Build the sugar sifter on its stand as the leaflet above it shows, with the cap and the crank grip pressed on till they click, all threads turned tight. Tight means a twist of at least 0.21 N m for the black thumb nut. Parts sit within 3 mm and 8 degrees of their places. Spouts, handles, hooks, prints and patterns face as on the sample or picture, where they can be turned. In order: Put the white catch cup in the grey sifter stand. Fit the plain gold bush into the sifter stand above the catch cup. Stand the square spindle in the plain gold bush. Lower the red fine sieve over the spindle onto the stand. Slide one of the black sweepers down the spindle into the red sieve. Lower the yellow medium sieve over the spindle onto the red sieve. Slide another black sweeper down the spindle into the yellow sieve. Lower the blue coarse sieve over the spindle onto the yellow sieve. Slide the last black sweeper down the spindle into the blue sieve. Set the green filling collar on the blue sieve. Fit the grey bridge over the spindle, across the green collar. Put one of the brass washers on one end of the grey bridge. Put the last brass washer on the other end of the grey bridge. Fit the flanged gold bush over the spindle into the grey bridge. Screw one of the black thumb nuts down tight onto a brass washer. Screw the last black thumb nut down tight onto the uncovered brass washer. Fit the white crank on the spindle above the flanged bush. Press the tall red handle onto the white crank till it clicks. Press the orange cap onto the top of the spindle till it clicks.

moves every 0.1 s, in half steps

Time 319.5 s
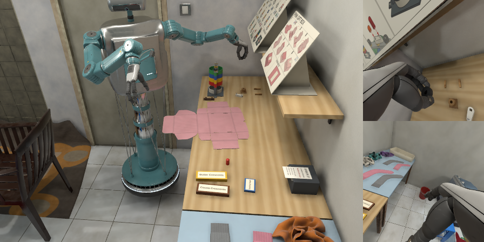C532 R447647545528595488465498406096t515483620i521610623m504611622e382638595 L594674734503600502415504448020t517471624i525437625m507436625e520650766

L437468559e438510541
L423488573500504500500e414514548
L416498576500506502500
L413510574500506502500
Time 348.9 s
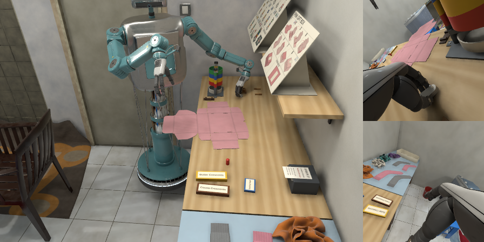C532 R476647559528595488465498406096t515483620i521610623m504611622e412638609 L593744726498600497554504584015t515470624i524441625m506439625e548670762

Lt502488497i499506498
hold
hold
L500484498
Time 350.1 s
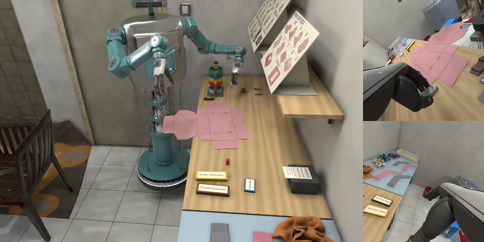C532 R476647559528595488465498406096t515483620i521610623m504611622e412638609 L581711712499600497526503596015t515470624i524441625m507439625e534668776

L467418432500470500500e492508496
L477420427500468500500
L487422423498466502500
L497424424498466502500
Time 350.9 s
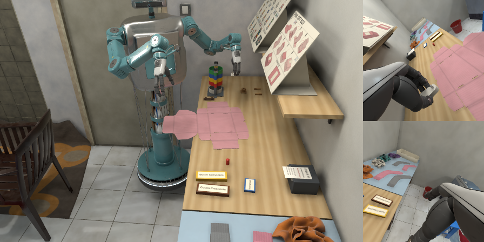C532 R476647559528595488465498406096t515483620i521610623m504611622e412638609 L578685687501600497486503599015t515470624i524441625m507439625e545668768

L500494494
hold
hold
B501495500
B504484500
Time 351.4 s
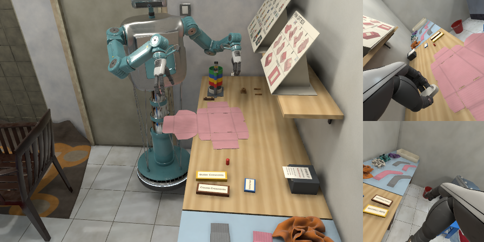C532 R476646559528595488465498406096t515483620i521610623m504611622e411638608 L578685686500600497486503599015t515470624i524441625m507439625e545668767

B507471500
B509466500
B507472500
B504486500
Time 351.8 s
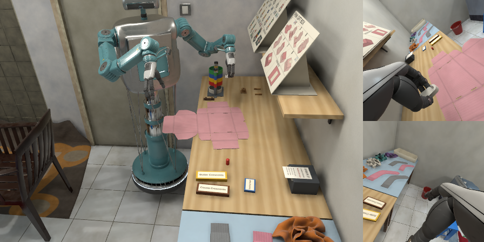C532 R464647550528595488465499407096t515483620i521610623m504611622e401638601 L566684677501600497486503599015t515470624i524441625m507439625e534668759

B505492500
B511484500
B518471501
B525460501
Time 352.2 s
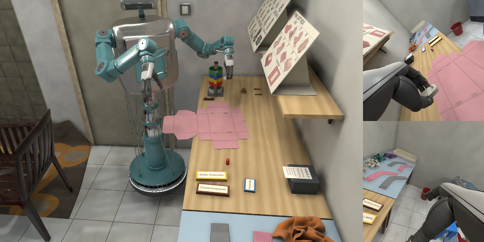C532 R461646544527595487465498406096t515483620i521610623m504611622e396638593 L563685672500600496486504599015t515470624i524441625m507439625e529668752

B529453501
B531450501
B530453501
B526459501
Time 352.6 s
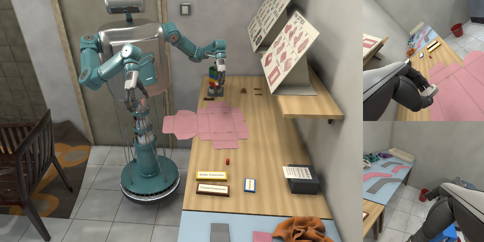C532 R447647523528595488465498406096t515483620i521610623m504611622e382638573 L548684651500600497486503599015t515470624i524441625m507439625e515668732

B520467500
B513479500
hold
hold
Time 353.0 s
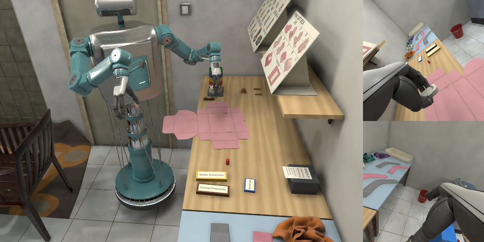C532 R440647513528595488465499406096t515483620i521610623m504611622e375638563 L541684640501600497486503599015t515470624i524441625m507439625e508668722

hold
hold
hold
hold
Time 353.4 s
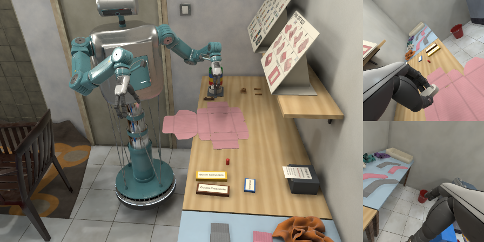C532 R441647514528595488465498406096t515483620i521610623m504611622e376638564 L541684642501600497486503599015t515470624i524441625m507439625e509668723

hold
hold
hold
hold
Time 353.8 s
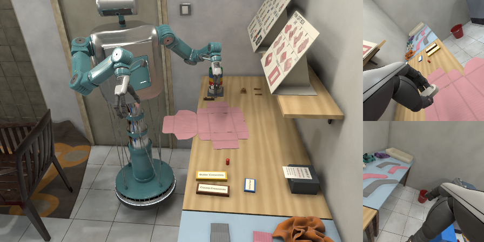C532 R441647514528595488465498406096t515483620i521610623m504611622e376638563 L541684642500600497486503599015t515470624i524441625m507439625e509668723

R500504500 L500504500
R500514500e512528505 L500514500e502510502
R500530500e522554507 L500530500e504522504
R502548498e524570507 L500542500e502534504
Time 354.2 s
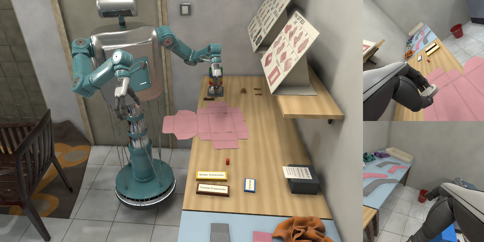C532 R440650514528595488465498406096t515483620i521610623m504611622e378644564 L541688642500600497486503599015t515470624i524441625m507439625e509670723

R502554498e522574507 L502552498e498540504
R500556500e520574507 L500554500e496542502
R500552500e516568505 L500552500e496542502
R500546500e516560503 L500544500e498540500
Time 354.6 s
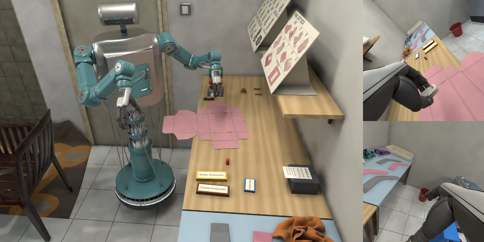C532 R441661514528595488465499406096t515483620i521610623m504611622e381659566 L541699642500600497486503599015t515470624i524441625m507439625e508679724

R500542500e514556501 L500542500i499505499m499506498e500538500
R500542500e516556501 L500542500e500538500
R500542500e518556501 L500542500e500538500
R500542500e518556501 L500542500e500540498
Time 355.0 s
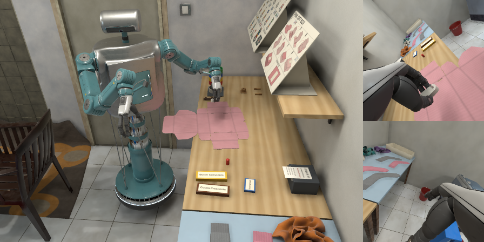C532 R441670514528595488465498406096t515483620i521610623m504611622e384672566 L542708641500600497486503599015t515470624i524440626m506440625e507687724

R500540500e524560505 L500540500e498540498
R502532502e545564518 L500534500e500536500
R500520502e551554522 L500522502e504526500
Re535528518
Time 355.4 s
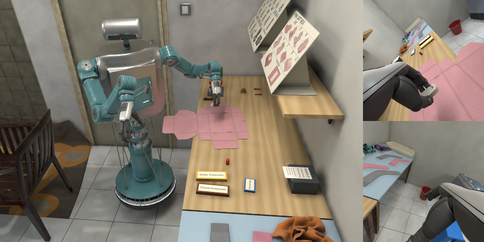C532 R441677514528595488465499406096t515483620i521610623m504611622e392684569 L542715642500600497486503599015t515470624i524440626m506440625e507694724

hold
hold
hold
R500502500
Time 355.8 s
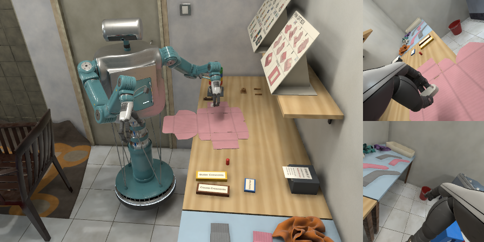C532 R441677514528595488465498406096t515483620i521610623m504611622e394685570 L541715642501600497486503599015t515470624i524440626m506440625e507695724

hold
L501494512500496500500
L505488530500488500500
L509476558500478500500
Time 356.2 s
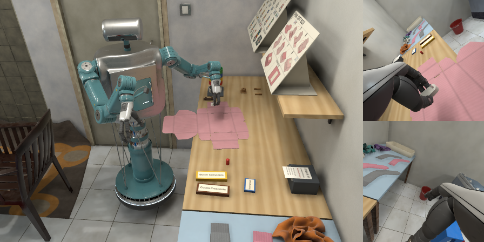C532 R441677514528595488465498406096t515483620i521610623m504611622e394685570 L542714644501600497482503598015t515470624i524440626m506440625e505695726

L514466585500468500500
L517458601500462500500
L517456607502460500500
L519456607502460500500
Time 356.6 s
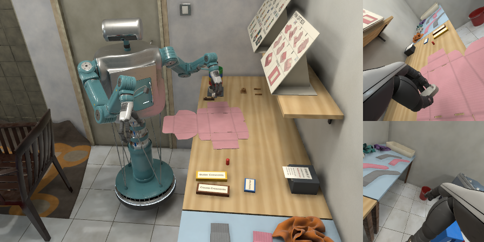C532 R441677514528595488465498406096t515483620i521610623m504611622e394685570 L545705664502600497458504591015t515470624i524440626m506440625e494694732

L519456607500460500500
L519456607500460500500
L519456609502460500500
L519456607502460500500
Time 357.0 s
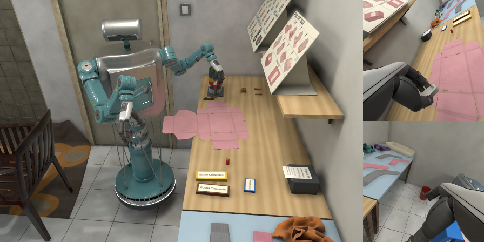C532 R441677514528595488465498406096t515483620i521610623m504611622e394685570 L549696687503600497434504575015t515470624i524440626m506440625e485691737

L519456607500460502500
L519456607500460500500
L519458609502460500500
L517460609502462500500
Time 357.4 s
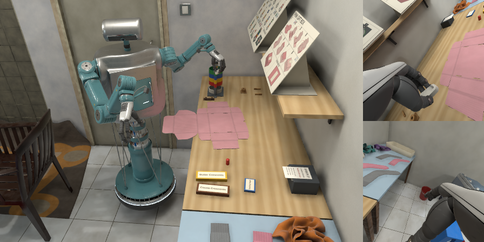C532 R441677514528595488465498406096t515483620i521610623m504611622e394685570 L552687709503600498415504553015t515470624i524440626m506440625e481686741

L515462609502464500500
L511468611502466500500
L505476610502466500500e487480511
L497494600502470500500
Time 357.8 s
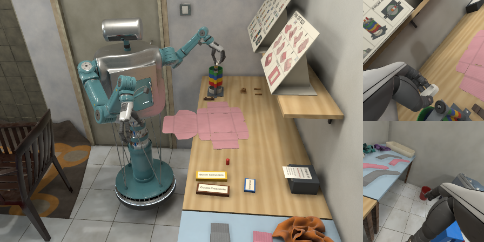C532 R441677514528595488465498406096t515483620i521610623m504611622e394685570 L554680733503600499405503530015t515470624i524440626m506440625e478680744

L490514582502476500500t500489497i499506498m500506497
L492526552502486498500
L495530524500494498500
L500522506500498500500
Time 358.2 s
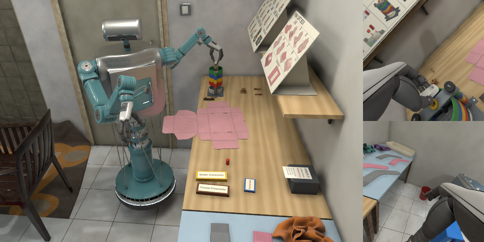C532 R440677514528595488465498406096t515483620i521610623m504611622e394685570 L553684745504600499402504518015t515470624i524441626m506440625e474682744

L500510500
hold
hold
L500502498500498500500
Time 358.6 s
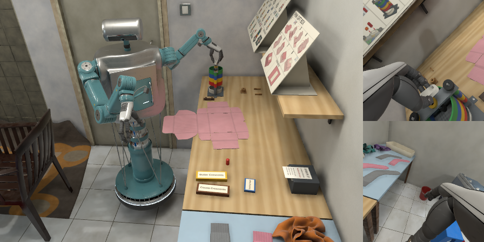C532 R441677514528595488465498406096t515483620i521610623m504611622e394685570 L553685745503600499402503518015t515470624i524441626m506440625e473682744

L498504498500494500500
L498506498500492500500
L498508500500494500500
L500510500
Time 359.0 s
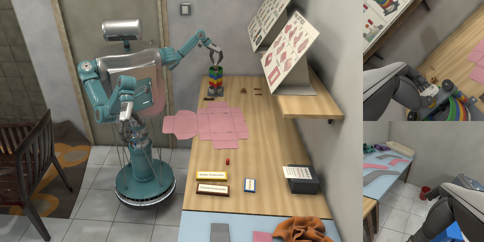C532 R441677514528595488465498406096t515483620i521610623m504611622e394685570 L552687745503600500401503514015t515470624i524441626m506440625e472684743

L500510500498498500500
L500510500
L500512500500500500500
L500512500
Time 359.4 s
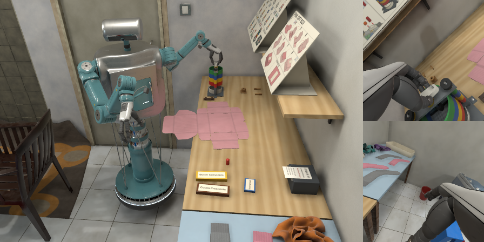C532 R441677514528595488465498406096t515483620i521610623m504611622e394685570 L552689745503600499401504513015t515470624i524441626m506440625e472685742

L500510500
L500510500
L500510500
L500510500
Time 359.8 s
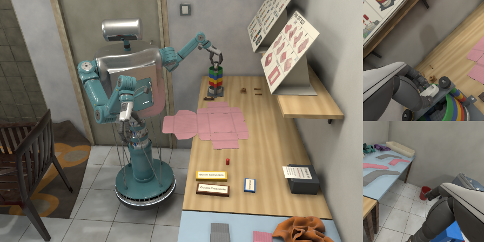C532 R441677514528595488465498406096t515483620i521610623m504611622e394685570 L552691745503600499401504513015t515470624i524441626m506440625e471686742

L500510498
L500508498
L500504500
hold
hold
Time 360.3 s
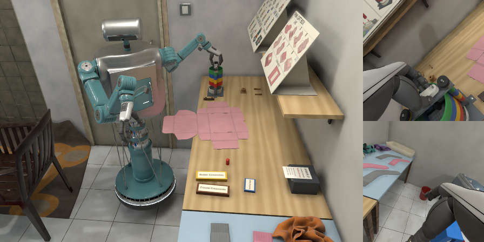C532 R441677514528595488465498406096t515483620i521610623m504611622e394685570 L552693744503600499401504513015t515470624i524441626m506440625e471687741

L500500500t501489497m500505498
Lt500495499i500502499m500502499
Lt500501500i500499500m500499500
Lt500501500i500499500
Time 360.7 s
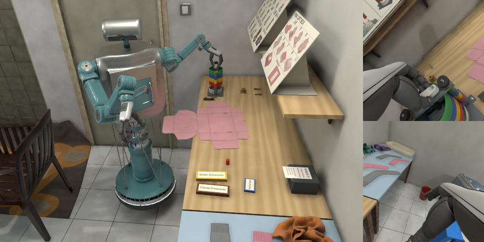C532 R441677514528595488465498406096t515483620i521610623m504611622e394685570 L552693744503600499401504513018t515472624i524440626m506438625e471687741

Lt500502500i500498500m500499500
Lt500502500i500498500m500498500
Lt500504500i500496500m500496500
Li500496500m500496500
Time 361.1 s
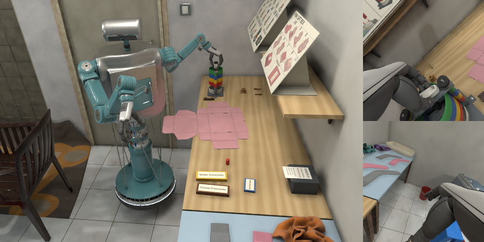C532 R441677514528595488465498406096t515483620i521610623m504611622e394685570 L552693744503600499401504513024t514475624i524437626m506435625e471687741

Lt500501500i500494500m500496500
Lt501499500i500496500
hold
L502490500
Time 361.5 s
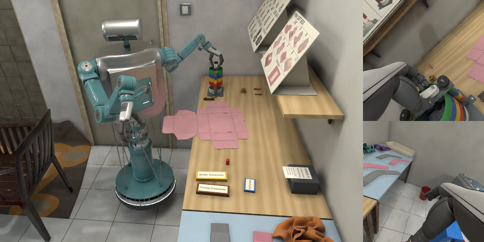C532 R441677514528595488465498406096t515483620i521610623m504611622e394685570 L552692744503600499401504513028t515475624i524432626m506432625e471687741

L506476498
L524468495
L546466492500502500500
L567480481500506500500
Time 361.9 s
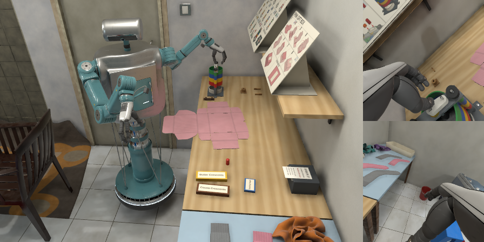C532 R441677514528595488465498406096t515483620i521610623m504611622e394685570 L559686743503600499401504514027t515474624i524432626m506432625e476683743

L578500467500506500500
L565516445500506500500
L538526422500506500500
L516532403500508498500
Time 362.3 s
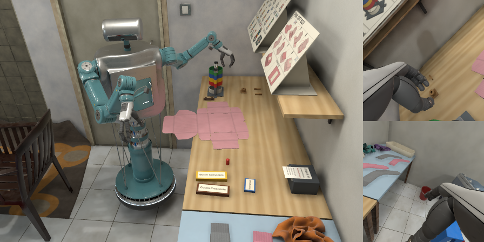C532 R441677514528595488465498406096t515483620i521610623m504611622e394685570 L570690730503600499402503519027t515474624i524432626m506432625e487682742

L505536394500508498500
L499538392500506500500
L499538390500506500500
L499536390500508500500
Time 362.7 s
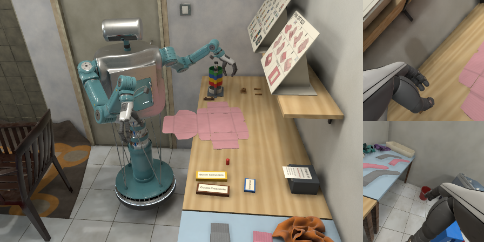C532 R441677514528595488465498406096t515483620i521610623m504611622e394685570 L571698707503600499403503524027t515474624i524432626m506432625e489687739

L499536390498508500500
L499536390498508500500
L501538390500506500500
L501538392500506500500
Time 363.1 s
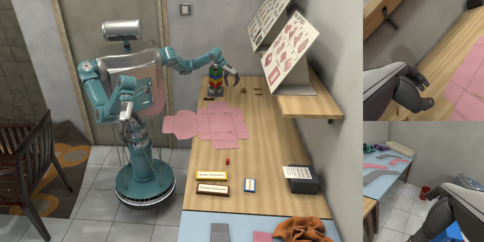C532 R441677514528595488465498406096t515483620i521610623m504611622e394685570 L571706684503600499404503529027t515474624i524432626m506432625e496691734

L499536392498508500500
L499536390498508500500
L499536390500508500500
L499536390500508500500
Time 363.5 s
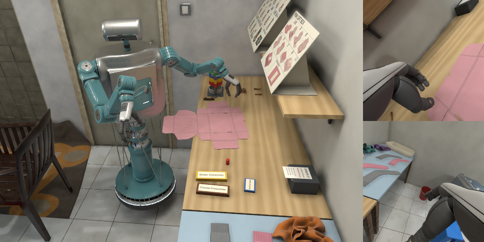C532 R441677514528595488465498406096t515483620i521610623m504611622e394685570 L571713661503600499406503534027t515474624i524432626m506432625e506693727

L497534390498508500500
L491528389498506500500
L485522389500508500500
L479516389500508500500
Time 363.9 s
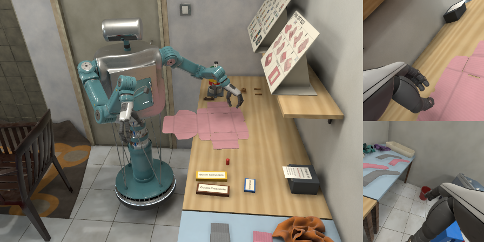C532 R441677514528595488465498406096t515483620i521610623m504611622e394685570 L570719638503600499408503539027t515474624i524432626m506432625e519692715

L475512387498508500500
L473510389498508500500
L473510389500508500500
L473510389500508500500
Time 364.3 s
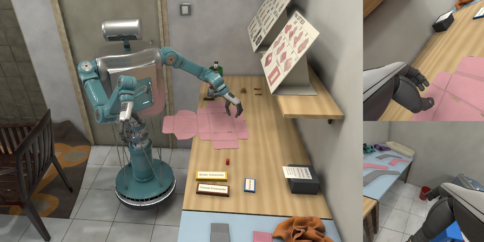C532 R441677514528595488465498406096t515483620i521610623m504611622e394685570 L565721614503600499410503543027t515474624i524432626m506432625e530691699

L473510387498510502500
L471510385498510502500
L471510385498510500500
L471510385498508500500
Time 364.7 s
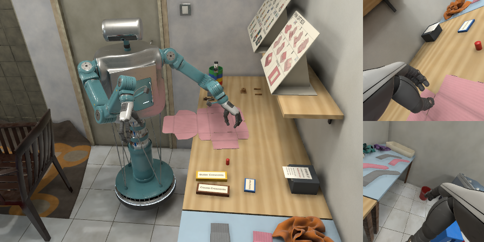C532 R441677514528595488465498406096t515483620i521610623m504611622e394685570 L559723591503600499413503549027t515474624i524432626m506432625e531695677

L471508387498508500500
L473508387498508500500
L473510387500508500500
L473510387500508500500
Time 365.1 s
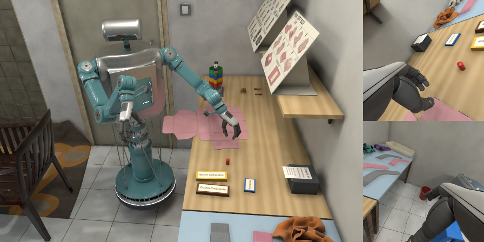C532 R441677514528595488465498406096t515483620i521610623m504611622e394685570 L554725567502600499416502554027t515474624i524432626m506432625e526697654

L473510389498510500500
L475510391498508500500
L475510395498508500500
L480508415498506498500
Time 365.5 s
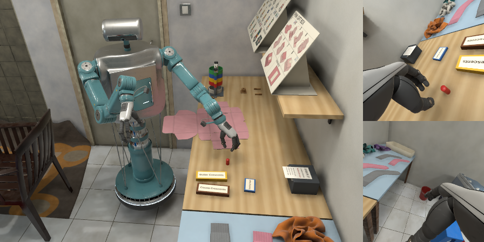C532 R441677514528595488465498406096t515483620i521610623m504611622e394685570 L549727544502600499419503559027t515474624i524432626m506432625e518691633

L487506443498504500500
L493504472498502500500
L496502490
hold
